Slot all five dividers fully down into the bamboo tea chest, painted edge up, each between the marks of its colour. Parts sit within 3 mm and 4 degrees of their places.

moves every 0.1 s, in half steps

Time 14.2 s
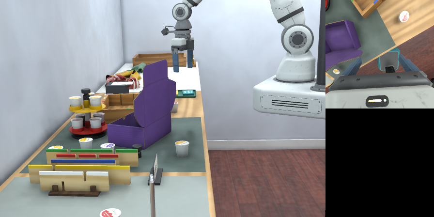C513 R520563684500600500552500585110e587441669

hold
B499500503
B496500512
B491500526
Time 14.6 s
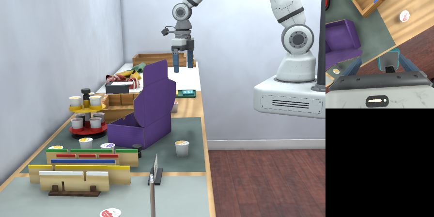C513 R521563683500600500551500586110e588441668

R502498497 B487500543
B483500559
R500500497 B480500574
R500500497 B477500589
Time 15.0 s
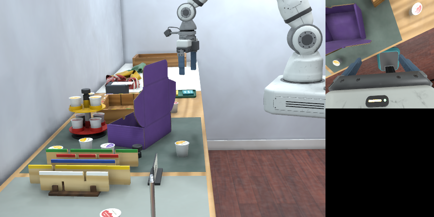C513 R525563667500600500542500591110e592441661

B475501602
R500500497 B474501612
R498502499500498500500 B473501622
R501500498 B473501628
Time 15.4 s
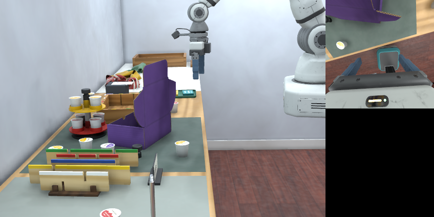C513 R535563641500600500523500597110e601441648

B473502630
B474502630
B475502624
B478504613
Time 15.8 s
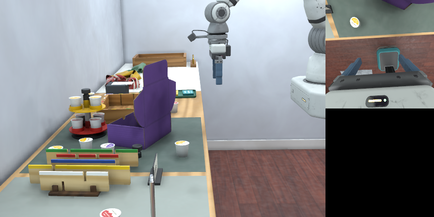C513 R549563613500600500501500600110e612441635

B481505600
R497500500 B485504583
B488505566
R498500503 B493506547
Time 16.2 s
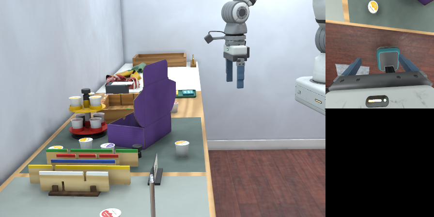C513 R560563595500600500486500599110e621441626

R497502500500502500500 B498506530
B504506518
R500500503 B511506510
R496502502 B518506503
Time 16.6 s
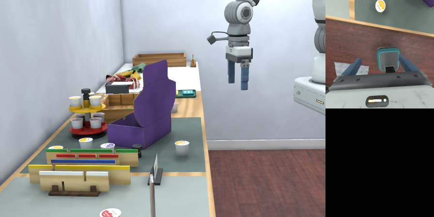C513 R560563589500600500482500598110e620441623

B525506497
R499500502 B531505491
B537504486
B542504485
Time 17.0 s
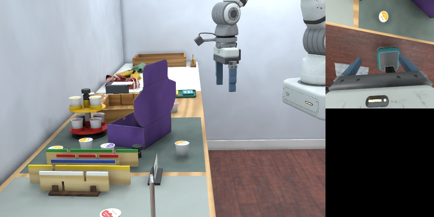C513 R548563585500600500480500598110e609441620

B546503485
R498500499 B549503484
B552502484
B554502484
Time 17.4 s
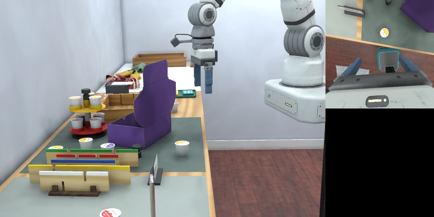C513 R528563582500600500480500598110e591441616

B554501484
B554500484
B553500484
B552499483
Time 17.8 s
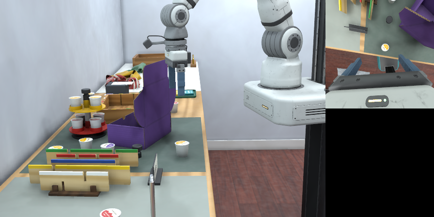C513 R507563577500600500480500598110e570441612

B549499484
B545498484
B540498486
B535497488
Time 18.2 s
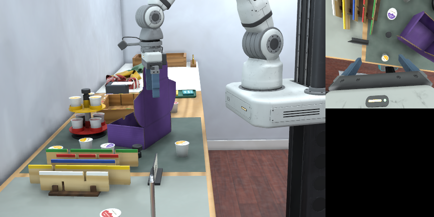C513 R489563575500600500482500598110e551441609

B529497490
B523496493
B516496496
B510496498
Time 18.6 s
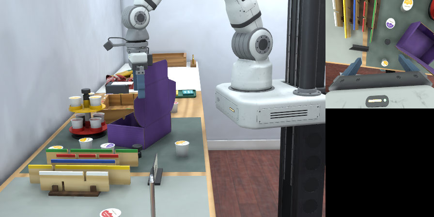C513 R480563575500600500483500599110e541441607

hold
hold
hold
R486510492500502500460 B500500500
R468524483500504500460
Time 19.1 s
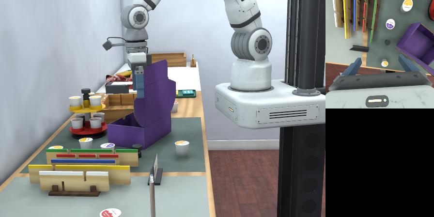C513 R479563575500600500484500599110e539441607

R440542470500510500460
R423554462500514500460
R413562457500518500460
R409566454500518500460
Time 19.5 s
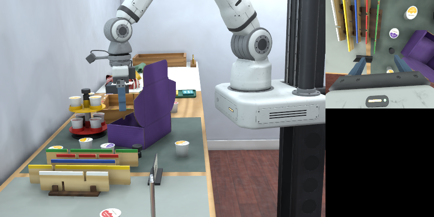C513 R465573568500600500492500600080e525451599

R408568453499518502460
R411570453499518502460
R415572456499518502462
R424574461499516502500
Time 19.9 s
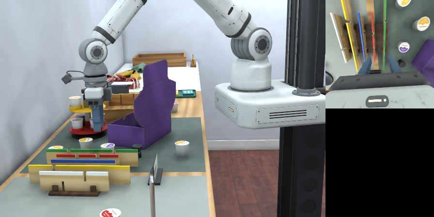C513 R448587558501600500505500600044e510468591

R443564472499512502500
R468550483499508502500
R486526492
hold
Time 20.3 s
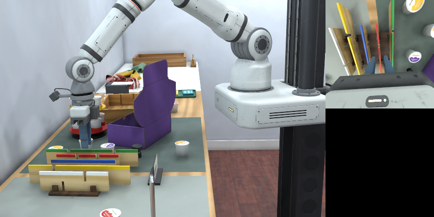C513 R440598554500600500511500599024e502479588

hold
hold
R499514502
R499530502
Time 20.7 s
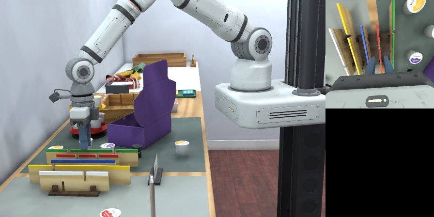C513 R440600554500600500511500599024e502479588

R499548502
R500556500502502501500
R500552500
R500540500500500500500
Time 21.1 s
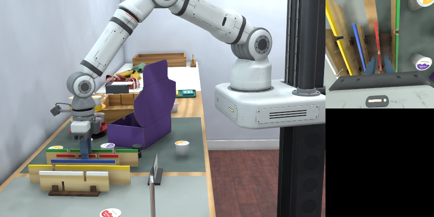C513 R439610554500600500512500599024e499486586

R500522500
R500508500
hold
R500498500500500500476
hold
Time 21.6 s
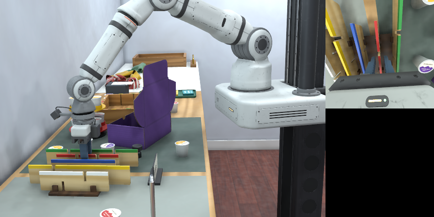C513 R439612554500600500511500599024e498488585

hold
hold
hold
hold
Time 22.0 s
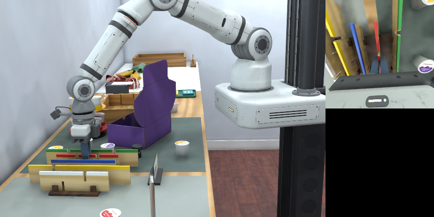C513 R439612554500600500511500599004e498488585

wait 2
R500480500
R500458500
R500426500
R502406504
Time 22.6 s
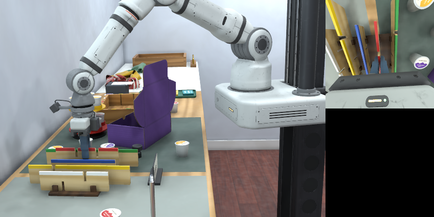C513 R439605554500600500511500599004e500483587

R501402526
R500414553
R497428580500498500500
R498438599
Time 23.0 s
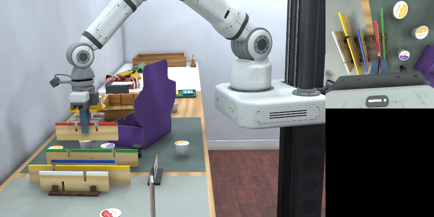C513 R439587563500600500511500599004e506470594

R499446607
R499452612501498498500
R499456612
R497458613
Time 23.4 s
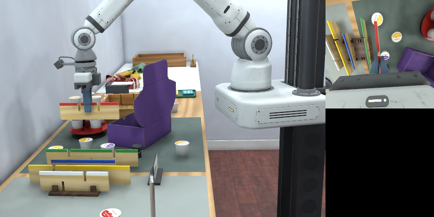C513 R438577585500600500510500600004e509462607

R500458613502498501500
R500458613
R502460614500498500500
R503460615501498498500
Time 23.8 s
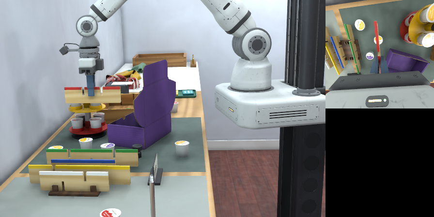C513 R438569608499600500508500600004e513456618

R506462615
R507462613502498501500
R509464614500498500500
R511466616
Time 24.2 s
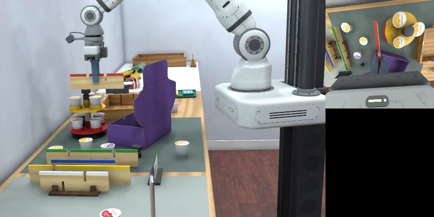C513 R439561631500600500507500600004e518452629

R515470616501498498500
R518478616
R519488617502498501500
R519502617502498501500
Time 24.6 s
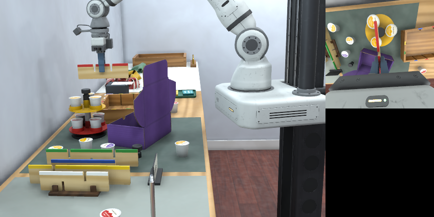C513 R442557654500600500506500600004e521450639

R521516616
R519526614501498498500
R517536613500498500500
R519542612
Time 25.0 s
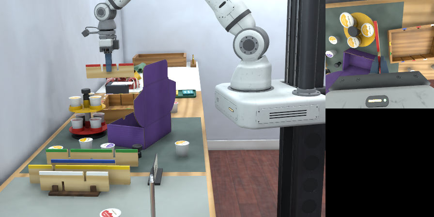C513 R445561678500600500504500600004e520454650

R519548607502498501500
R518552606
R517558603
R517560603500498500500
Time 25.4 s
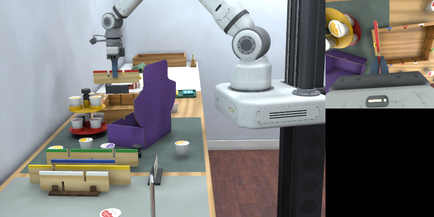C513 R449572699499600500503500600004e517461662

R519560602
R517562600
R516568595503498500500
R513568585
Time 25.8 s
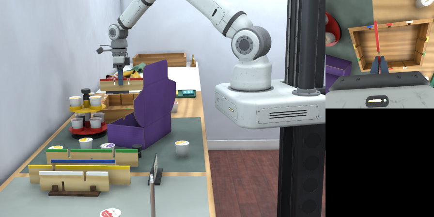C513 R452585719500600500502500600004e514472675

R510560560500498500500
R506546535
R504524515
hold
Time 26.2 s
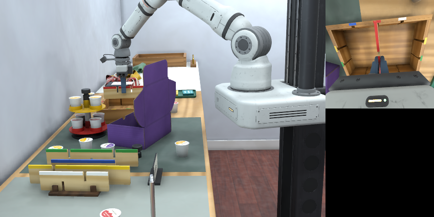C513 R453595728500600499501501600004e512480682

hold
hold
R498500499
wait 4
R496502499
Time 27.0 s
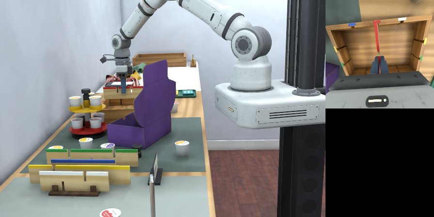C513 R453595728500600500501500600004e512480681

R494508501
R494514501
R499516502
R500520500
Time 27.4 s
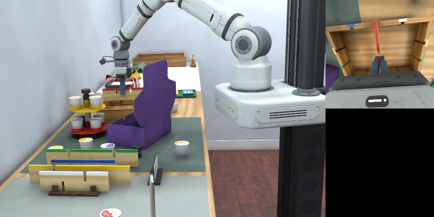C513 R452597728500600500501500600004e511482682

R501524498
R501528498
R500526500
R500526500
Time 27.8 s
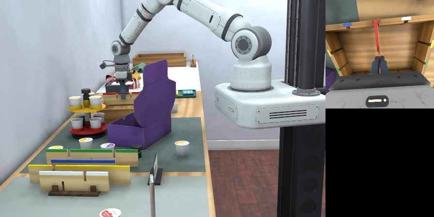C513 R452602728500600500501500600004e509485683

R500526500
R500526500
R500526500
R500528500
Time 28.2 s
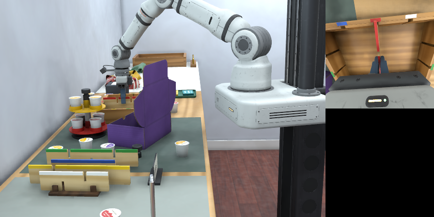C513 R452608728500600500501500600004e508489684

R500526500
R500520500
R500514500
hold
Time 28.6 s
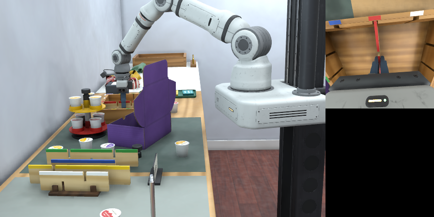C513 R452612728500600500501500600004e507491685

R500502500
hold
hold
R500500500
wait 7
R500500500500500500520
hold
hold
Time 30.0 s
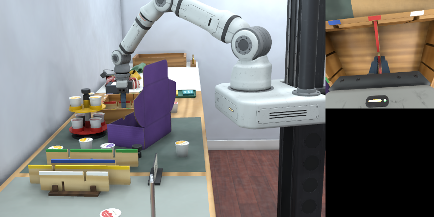C513 R452612728500600500501500600013e507491685

hold
hold
hold
hold
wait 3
